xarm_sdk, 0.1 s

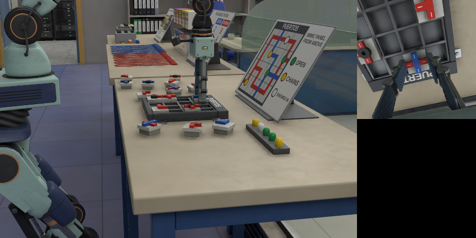R 537 -143 902, -1 1 -100, 26 97 1, 46. Base. Camera -114 -1401 1217, 40 88 -27, 91 -42 0
arm.set_servo_cartesian([537.0, -143.1, 901.7, 179.7, -0.6, 164.8])
arm.set_gripper_position(282)
base.move(0.0, 0.0, 0.0)

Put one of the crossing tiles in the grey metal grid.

arm.set_servo_cartesian([537.0, -143.1, 896.7, 179.7, -0.5, 164.9])
arm.set_gripper_position(215)
